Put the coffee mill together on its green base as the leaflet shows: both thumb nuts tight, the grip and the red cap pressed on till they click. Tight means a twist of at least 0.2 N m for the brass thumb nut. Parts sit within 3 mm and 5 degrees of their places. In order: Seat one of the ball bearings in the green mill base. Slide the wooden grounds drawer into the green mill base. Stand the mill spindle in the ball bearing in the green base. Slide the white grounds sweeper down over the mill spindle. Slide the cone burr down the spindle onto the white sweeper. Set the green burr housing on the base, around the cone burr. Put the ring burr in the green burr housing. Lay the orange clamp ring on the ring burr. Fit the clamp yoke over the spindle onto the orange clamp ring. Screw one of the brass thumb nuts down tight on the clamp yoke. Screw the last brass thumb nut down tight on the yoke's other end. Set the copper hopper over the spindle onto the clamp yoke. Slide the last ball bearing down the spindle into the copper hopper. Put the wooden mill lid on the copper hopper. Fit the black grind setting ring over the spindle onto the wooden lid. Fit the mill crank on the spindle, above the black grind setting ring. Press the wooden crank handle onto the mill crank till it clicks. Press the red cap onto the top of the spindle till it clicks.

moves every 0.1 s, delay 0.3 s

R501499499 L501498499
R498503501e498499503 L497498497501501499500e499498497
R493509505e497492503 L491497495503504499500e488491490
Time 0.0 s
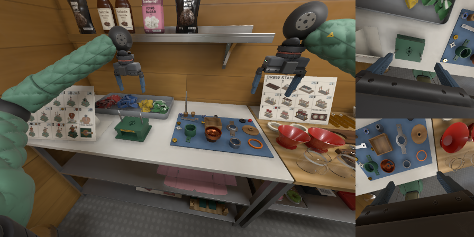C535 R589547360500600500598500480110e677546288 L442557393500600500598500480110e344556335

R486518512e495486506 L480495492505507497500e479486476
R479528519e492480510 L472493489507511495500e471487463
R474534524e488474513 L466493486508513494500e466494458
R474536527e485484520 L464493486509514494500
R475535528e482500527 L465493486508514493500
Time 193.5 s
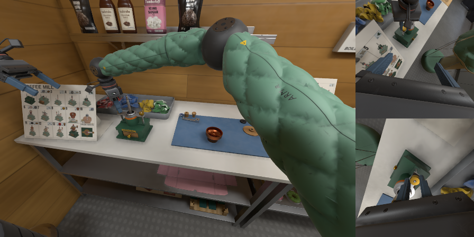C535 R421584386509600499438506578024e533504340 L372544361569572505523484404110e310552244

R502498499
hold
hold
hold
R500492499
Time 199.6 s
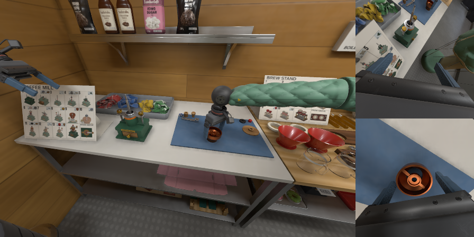C535 R548607370500600500416500445104e657528312 L371544361569572505523484404110e309552244

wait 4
R500493499
R497485500
R487476501500499500500e488488509
R475470502500498500500e479484516
R463469504500497500500e470483523
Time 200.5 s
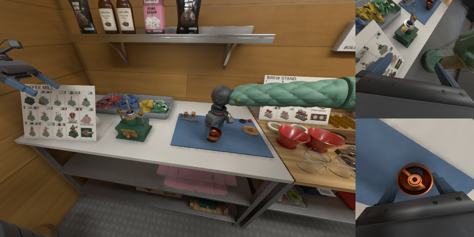C535 R547605371500600500416500445086e657527312 L371544361569572505523484404110e309552244

R457471506500497500500e465485526
R454471506500497500500e461485527
R453471505500497501500e460486526
R454470505501497501500
R454470505501497500500
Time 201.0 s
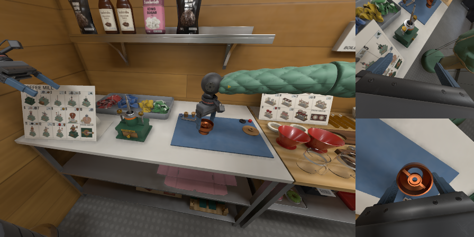C535 R530592373501600500419500442086e642517322 L371544361569572505523484404110e309552244

R454470505500497500500
R455472505500497500500
R454471505500497501500e454487518
R455471505500497500500
R455470505501497500500
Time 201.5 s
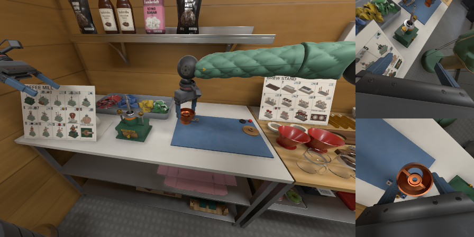C535 R505577376500600500422500437086e621510332 L371545361569572505523484404110e309552243

R454471505501497501500
R454471505500497501500
R454471505500497500500
R454471505501497500500
R455471505501497500500
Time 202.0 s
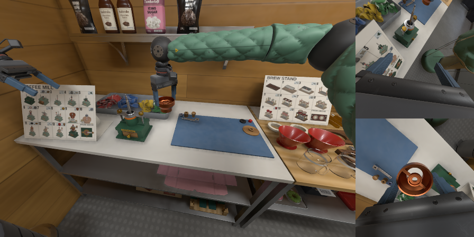C535 R481562378500600500426500433086e598502338 L371544361569572505523484404110e309552243

R455471505500497500500
R454472505500497500500e444492503
R454480505501497501500
R456488504501497501500
R465495503
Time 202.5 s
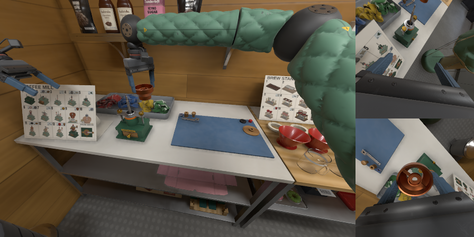C535 R455547382501600499430500429086e573496340 L371544361569572505523484404110e310552243

R478500502501499500500
R489501501
R496500499
R500498499
hold
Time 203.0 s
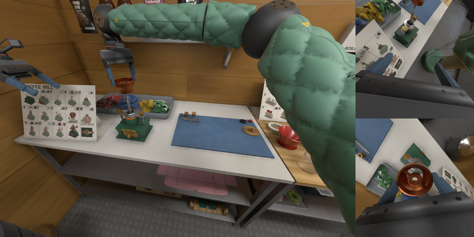C535 R437544384501600500433500426086e557497340 L372545361569572505523484404110e310552244

hold
hold
R501501498
R502505498500499500500
R502509499
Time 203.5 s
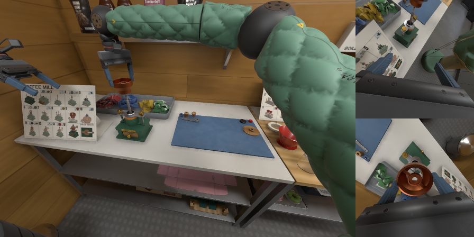C535 R436545384500600500433500426086e556497340 L372544361569572505523484404110e310552244

R501513499
R501516499
R501517498
R501517499
R501518498
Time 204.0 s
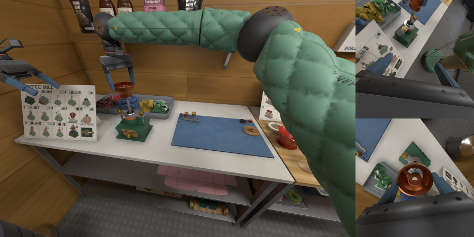C535 R437552384501600500433500426086e557500342 L372544361569572505523484404110e310552244

R501522498
R501527499
R501530499
R501527498
R501522498
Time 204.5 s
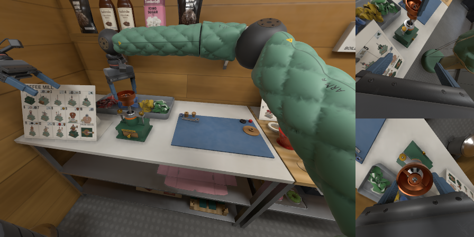C535 R437564384501600500433500426086e558505344 L372544361569572505523484404110e310552244

R501515499
R501509499
R501505499500500500500
R501501499
hold
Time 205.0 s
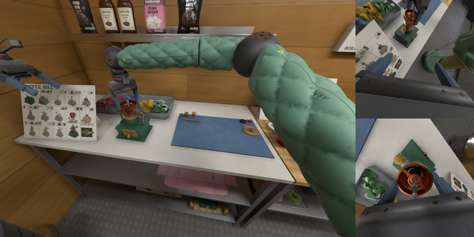C535 R437575384500600500433500426086e558511346 L372544361569572505523484404110e310552243

hold
hold
R500499499500500500518
hold
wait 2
R500497499
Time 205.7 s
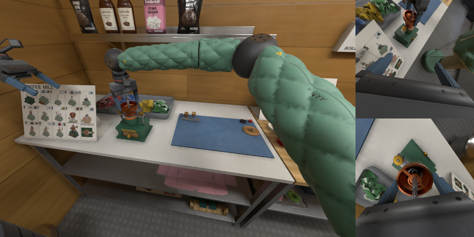C535 R436576384500600500433500426100e558511346 L372544361569572505523484404110e310552244

R497493501
R495489504
R498483505
R504479503500499500500
R521480497500498500500
R538486491500497500500e530493498
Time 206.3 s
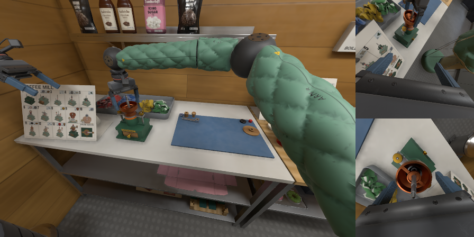C535 R435573385500600500433500426104e556510346 L372544361569572505523484404110e310552244

R548494491500496500500
R551500494500496500500
R551508500500496500500
R549513505500496500460
R547517510500497500460
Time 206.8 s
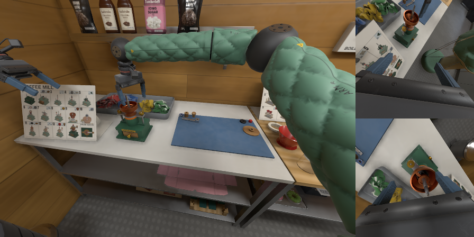C535 R451567384500600500437500422104e574506344 L372544361569572505523484404110e310552244

R545520514500497500460
R544523518500496500460
R541525521500496500460
R537527525500496500500e516521502
R534527527500496500500e511521503
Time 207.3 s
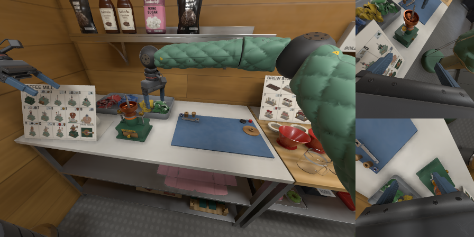C535 R478577390500600500443500418064e596513343 L371544361569572505523484404110e309552243

R531526529500496499500e507522504
R529528532500497500500e504524505
R526528534500497500500
R524528535500496500500
R521527536501496500500
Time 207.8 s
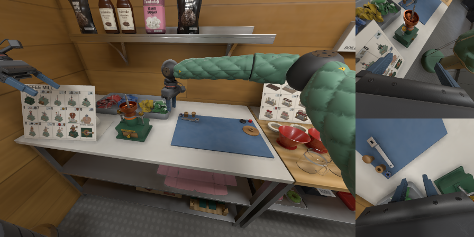C535 R493591404500600500449500414040e605524343 L371545361569572505523484404110e309552243

R518526535501497500500
R513519527501497500500
R508511517
R504505509
hold
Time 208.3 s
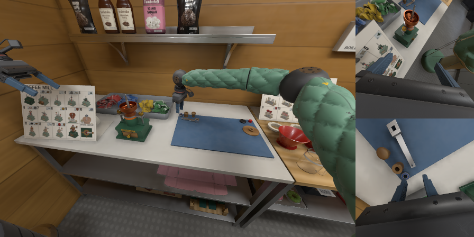C535 R504606423500600499454499411040e603535346 L371545361569572505523484404110e309552243

R500499500
hold
hold
R501498499
hold
hold
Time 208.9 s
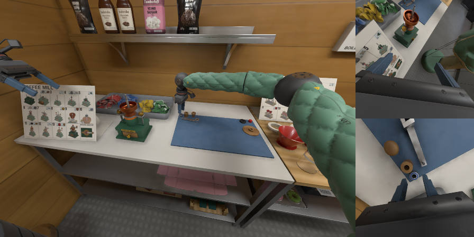C535 R505609427500600500455500411040e602536346 L371545360569572505523484404110e309552243

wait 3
R501503499
R501508499
R500514499
R500515499
R500512499
R501506499
hold
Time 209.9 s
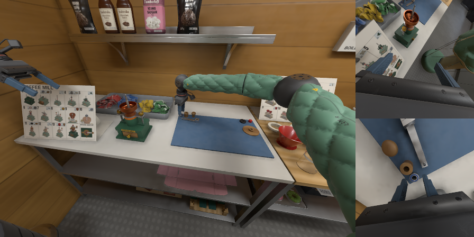C535 R505613427500600500455500411040e602539347 L371545361569572505523484404110e309552243

R501500499
R500499499500500500476
hold
hold
hold
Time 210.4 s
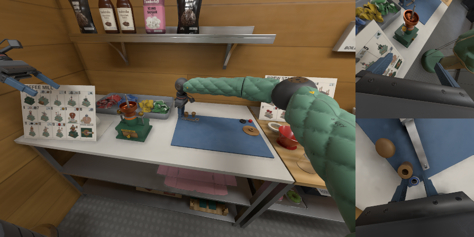C535 R505616427500600500455500411040e602540347 L371544360569572505523484404110e309552243

hold
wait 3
R501492498500499500500
R500485495500498500500
R496477487500495500500
R491473477500491500500
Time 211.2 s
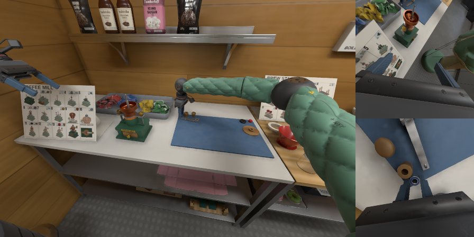C535 R505616427500600500456500410026e602540347 L371545360569572505523484404110e309552243

R486470469500486500500
R482469465500483500500e497483498
R479469464500482500500
R477466466499482500500
R475466469499482500500
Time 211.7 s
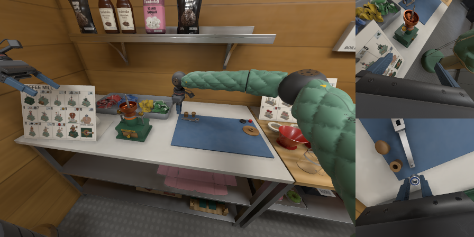C535 R500602415500600500474500403026e605532345 L371544360569572505523484404110e309552243

R473464472500482500500
R472463475500482500500
R470462479499482500500
R468462483499482500500
R466463486500482501500
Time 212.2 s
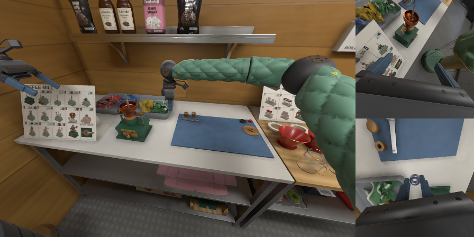C535 R486584400500600500507500400026e600522344 L371544361569572505523484404110e309552243

R465462489500482500500
R464463491500482500500
R463465493500482500500e459488503
R461466495500482500500
R458470495500482501500
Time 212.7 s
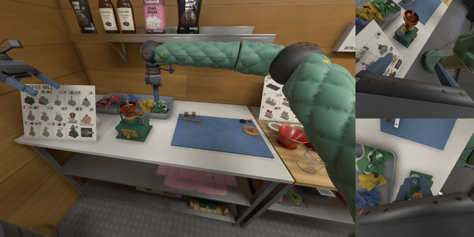C535 R468565393500600499540499408026e585515346 L371544361569572505523484404110e310552243

R458476494500482501500
R458484489501482500500
R460494484501483500500
R470500484501487500500
R484503488500492501500
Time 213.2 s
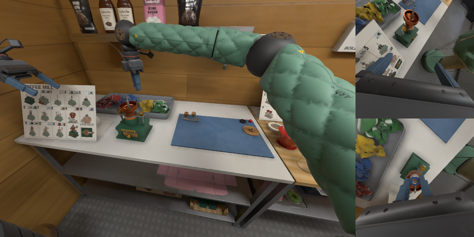C535 R446552390500600499568499426026e564510346 L372545361569572505523484404110e310552243

R493502492500496501500
R498501495500498500500
hold
hold
hold
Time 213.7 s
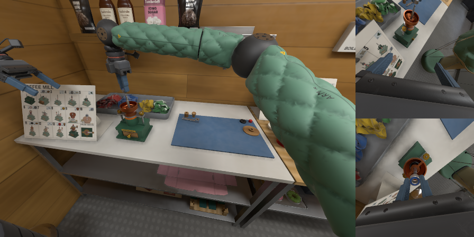C535 R436553384500600500578500437026e557511346 L372544361569572505523484404110e310552244

hold
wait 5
R502501499
R502503499
R502508499
R502513498
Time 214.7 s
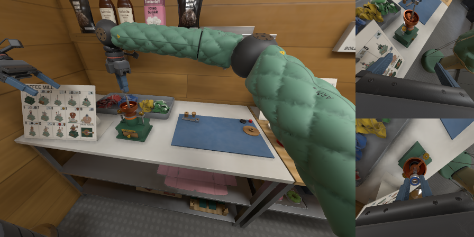C535 R436553384501600500578500437026e557511346 L372544361569572505523484404110e310552243

R501519498
R501524499
R501527499
R501527499
R500522499
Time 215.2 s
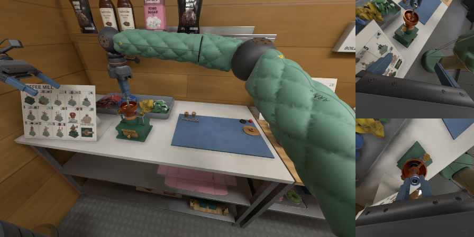C535 R437561384501600500578500437026e558516348 L372544361569572505523484404110e310552244

R500516499
R501509498
R501505498
hold
hold
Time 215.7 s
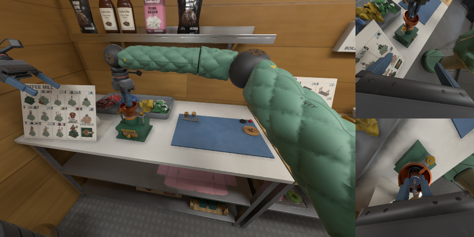C535 R437574384501600500578499437026e559521349 L372544361569572505523484404110e310552243

hold
R501499499500500500514
hold
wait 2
R500497498
R498493495
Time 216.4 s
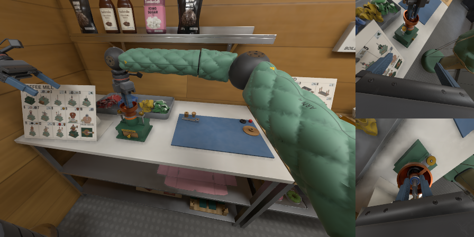C535 R437575384500600500578500437040e559522349 L372544361569572505523484404110e310552244

R495487491
R492477487e488489496
R492468485
R500459488
R511457493
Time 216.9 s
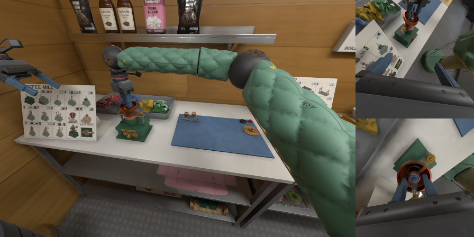C535 R434570381500600500578500437040e557518348 L372544361569572505523484404110e310552243

R527464499501501500500
R540479500501501499500
R549496501501500499500
R553509501502500498500
R555515501
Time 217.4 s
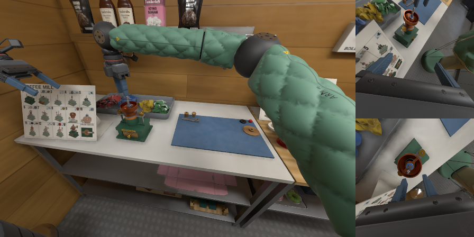C535 R441553379501600501577500437040e566509346 L372544361569572505523484404110e310552244

R554516501502500498500e543508496
R556517501e544508494
R555516500501501498500
R555516501501501498500
R554517501502501498500
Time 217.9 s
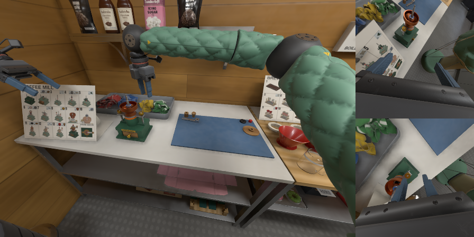C535 R469559380503600505577500437040e592512343 L372544361569572505523484404110e310552243

R555518501
R555516501502500498500
R555516501
R555517500501500498500e539510483
R554517501502501498500
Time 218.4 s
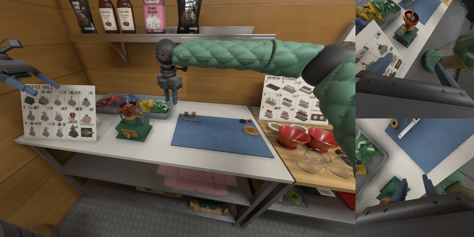C535 R498569382506600507577500436040e617517337 L371544361569572505523484404110e309552243

R554516501
R556518501502501498500
R556517501
R554516501502500498500e533512477
R556517501e534511474
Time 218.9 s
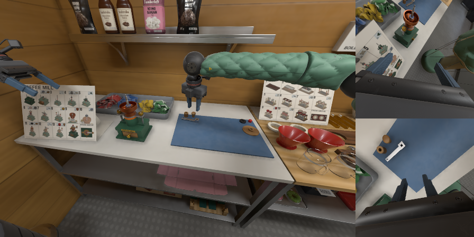C535 R530580384509599511576500435040e640524325 L371544361569572505523484404110e309552243

R554516501502500498500
R555517501
R555517501502501498500
R555517501
R555517501502501498500e525511472
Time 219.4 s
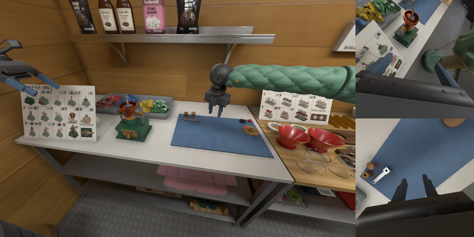C535 R555589385512598514576500435040e659530311 L371544361569572505523484404110e309552243

R554517501e522509473
R555516501502500498500
R554517501502500498500
R555517501
R551516501502500499500
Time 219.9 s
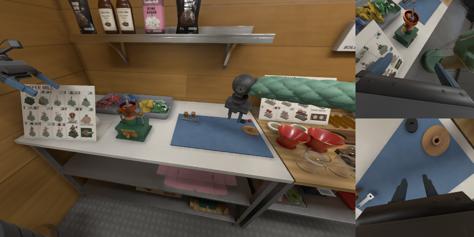C535 R584598387514598516575500434040e674536294 L370544361569572505523484404110e309552244

R538512500e510507483
R525507500501501499500
R514502500
R506500499
R503499499
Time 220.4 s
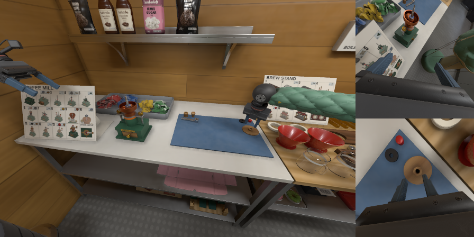C535 R608607388516597519575500434040e681541282 L370544361569572505523484404110e308552244

hold
hold
R500499499
hold
hold
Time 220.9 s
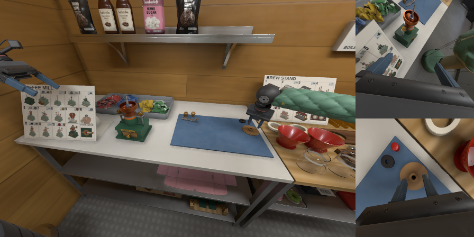C535 R611607388517597519575500433040e682541281 L370544361569572505523484404110e308552244

R500499499
R499499499
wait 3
R500504500
R500509502
R500515502
R501517502
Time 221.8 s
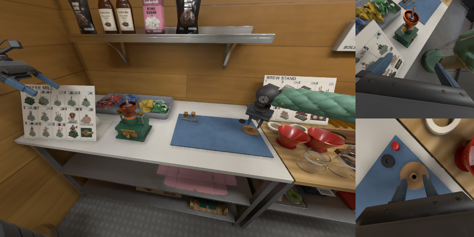C535 R611607388517597519575500433040e682542281 L370544361569572505523484404110e308552244

R502513501
R501506500
R501502499
hold
hold
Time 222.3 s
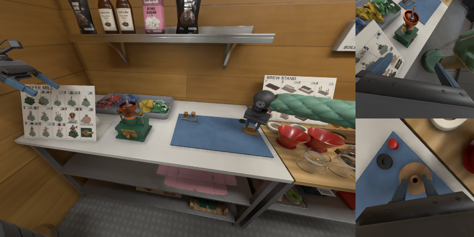C535 R611615390517597519575500433040e681545283 L370544361569572505523484404110e308552244

R500499499500500499475
hold
hold
hold
hold
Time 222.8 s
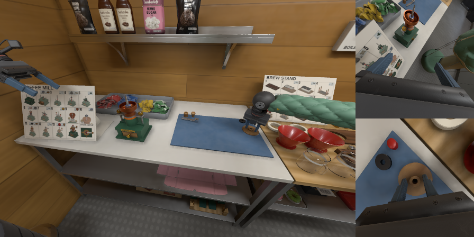C535 R611615390518597519575499433040e681545283 L370544361569572505523484404110e308552244

hold
hold
hold
hold
hold
hold
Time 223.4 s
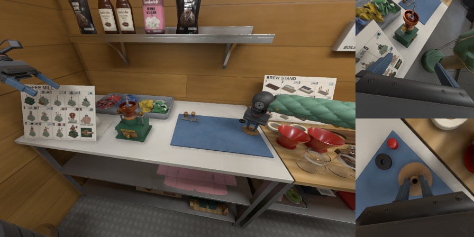C535 R611615390518597519575499433027e681545283 L370544361569572505523484404110e308552244

R501499499
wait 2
R500493499
R497486499501499500500
R486479498501498500500
R473476498500497500500e491488515
R460476499500497500500e485485524
R453478499500496500500
R449479499500495500500
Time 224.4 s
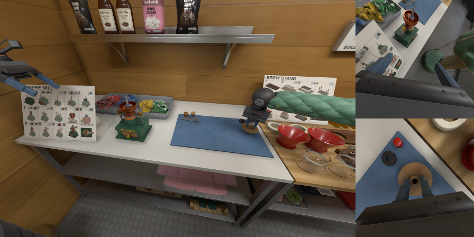C535 R605608390517596520576500435027e680541285 L370544361569572505523484404110e308552244

R450480498499495501500
R450480498500495501500
R449479498500495500500e473487533
R451480498500496500500e472486532
R449479499500495500500e469487533
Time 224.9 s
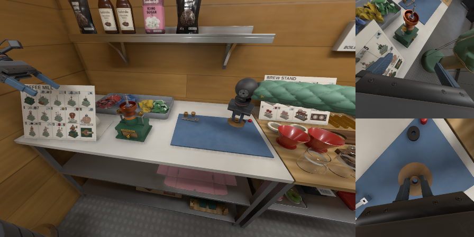C535 R578597389515597521582500442027e669535300 L370544361569572505523484404110e309552244

R449480499500495500500e468488532
R450480498500495500500e468488530
R450479498500495501500e467489529
R450479498500496501500e464489529
R450480498500496500500e463489528
